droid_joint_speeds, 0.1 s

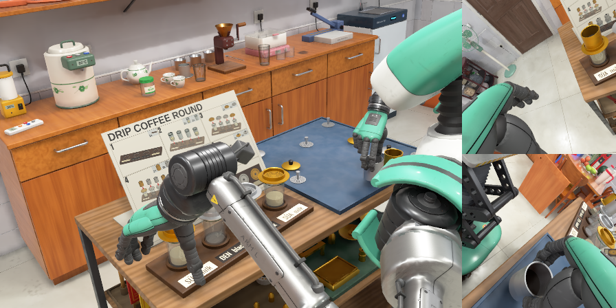R joints 89 103 -80 124 127 -76 -75, 325 -316 78, 0 0 -100, -2 100 0, 46, tips 15 15 125, 24 77 126, 6 77 125, -10 41 58, -21 41 52. L joints 114 114 -69 124 98 -84 11, 350 447 243, 0 0 -100, -100 1 0, 96, tips 15 12 123, 21 -106 124, 4 -106 125, -13 -107 122, -28 -104 102. Torso joints 200. Base. Camera -84 818 685, 56 -70 -43, -80 -60 -7

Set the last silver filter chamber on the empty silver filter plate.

[0.21, -0.28, 0.48, -0.04, 0.19, -0.35, 0.58, 0.67, 0.000, 0.000, 0.000, 0.000, 0.000, 0.000, 0.000, 0.000, 0.000, 0.000, 0.000, 0.000, 0.000, 0.000, 0.000, 0.00, -0.01, 0.00, 0.00, 0.00, 0.00, 0.00, 0.00, 0.000, 0.000, 0.000, 0.000, 0.000, 0.000, 0.000, 0.000, 0.000, 0.000, 0.000, 0.000, 0.000, 0.000, 0.000, 0.000, 0.000, 0.000, 0.00]
